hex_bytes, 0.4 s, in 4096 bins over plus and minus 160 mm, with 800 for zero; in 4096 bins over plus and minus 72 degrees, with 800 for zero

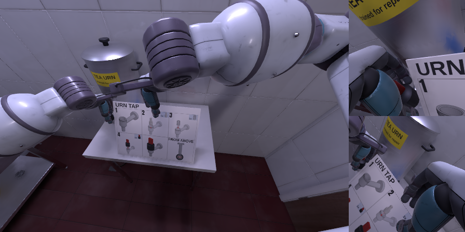R -78 294 312, -3 100 5, -40 -5 92, 36, tips 21 30 153, 33 86 154, 9 87 154. L -342 444 411, -1 100 -1, 45 0 -89, 51, tips 21 -22 154, 34 -93 154, 9 -94 155. Base. Camera 628, 0 74 68, 100 0 0

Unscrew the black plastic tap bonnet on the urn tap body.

800800800800800800B1080080080080080080080080080080280F8017F5809C169888008008008008008008008167FF800800800
